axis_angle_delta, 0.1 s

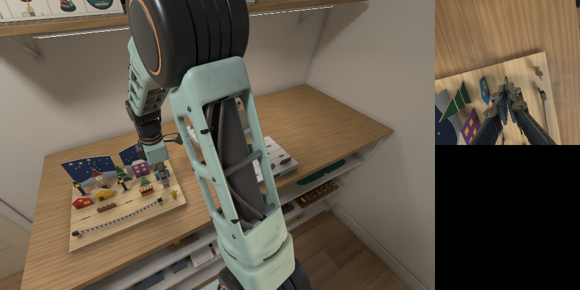R 465 74 83, 0 0 -100, -100 0 0, 2. Base. Head -27 43. Camera -6 98 636, 66 -33 -68, -45 -89 0

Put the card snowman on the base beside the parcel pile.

position: -0.6 -1.8 1.6; rotation: -0.13 0.99 -0.02 0.1; gripper: 0.0
head: 0.2 0.0
